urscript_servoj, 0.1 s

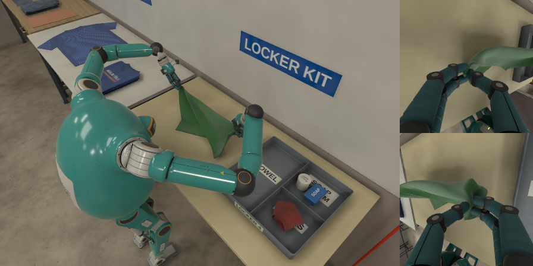R joints 60 66 -39 98 -84 73 -50, 516 -206 971, 18 49 -86, 4 -87 -49, 1, tips 0 -3 145, 12 18 144, -12 14 146. L joints 70 77 -57 94 -69 64 -64, 518 258 974, 17 -49 -85, -6 -87 49, 0, tips 0 6 145, 12 -5 147, -12 -2 147. Torso joints 477. Base. Camera -166 -784 1856, 43 55 -72, 76 -64 -3
servoj([1.0447, 1.1486, -0.6749, 1.7125, -1.4714, 1.2821, -0.8787]) # right
rq_move(252) # right
set_thumb([0.000, -0.003, 0.145]) # right
set_index([0.012, 0.018, 0.144]) # right
set_middle([-0.012, 0.014, 0.146]) # right
servoj([1.2141, 1.3496, -0.9994, 1.6464, -1.1984, 1.1187, -1.1084]) # left
rq_move(255) # left
set_thumb([0.000, 0.006, 0.145]) # left
set_index([0.012, -0.005, 0.147]) # left
set_middle([-0.012, -0.002, 0.147]) # left
set_torso([0.477])
set_base([0.000, 0.000, 0.0000])

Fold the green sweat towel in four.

servoj([1.0672, 1.0525, -0.7290, 1.5648, -1.5739, 1.2277, -0.9562]) # right
rq_move(255) # right
set_thumb([0.000, 0.022, 0.128]) # right
set_index([0.012, 0.003, 0.139]) # right
set_middle([-0.012, -0.008, 0.137]) # right
servoj([1.2148, 1.2344, -1.0304, 1.5071, -1.2960, 1.0623, -1.1487]) # left
set_thumb([0.000, -0.020, 0.128]) # left
set_index([0.012, 0.017, 0.134]) # left
set_middle([-0.012, 0.019, 0.134]) # left
set_base([0.000, 0.000, 0.0001])
